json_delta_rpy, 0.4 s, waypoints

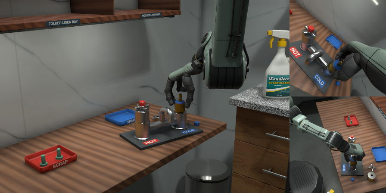R 394 -446 113, 0 0 -100, 98 -19 0, 46, tips 19 24 148, 30 89 150, 8 89 150, -13 49 79. Camera -122 720 517, 48 -83 -29, -87 -49 -1

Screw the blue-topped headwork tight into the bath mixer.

{"arm": {"position": {"x": -0.6, "y": -0.7, "z": -0.4}, "rotation": {"roll": 0.5, "pitch": 0.2, "yaw": 36.3}, "grip": 0.41, "thumb": {"thumb_x": 0.2, "thumb_y": 0.1, "thumb_z": 0.0}, "middle": {"middle_x": -0.4, "middle_y": 0.2, "middle_z": 0.0}, "ring": {"ring_x": 0.0, "ring_y": -0.3, "ring_z": -0.9}}}
